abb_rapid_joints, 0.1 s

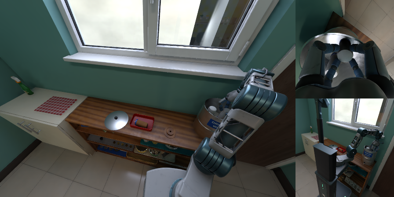R joints 32 4 16 86 0 77 163, 524 -318 254, 0 0 -100, -95 33 0, 48, tips 0 -33 157, 33 0 157, 0 34 157, -33 0 157. Torso joints 589. Base. Camera 23 173 767, 73 8 -67, 11 -99 0
MoveAbsJ [31.6,4.0,16.4,86.1,0.4,77.4,163.1], vmax, fine, tool0;
g_MoveTo 48.1;
Set_thumb [0.0,-33.1,156.5];
Set_index [32.9,0.0,156.9];
Set_middle [0.0,33.9,156.8];
Set_ring [-33.1,0.0,156.6];
Set_torso [589.0];
Set_base [0.0,0.0,0.0];

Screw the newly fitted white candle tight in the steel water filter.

MoveAbsJ [31.8,3.8,16.4,86.1,0.4,77.4,161.9], vmax, fine, tool0;
g_MoveTo 47.6;
Set_thumb [0.0,-32.2,156.4];
Set_index [34.0,0.0,156.8];
Set_middle [0.0,34.1,156.7];
Set_ring [-33.5,0.0,156.6];
Set_base [0.1,0.0,0.0];
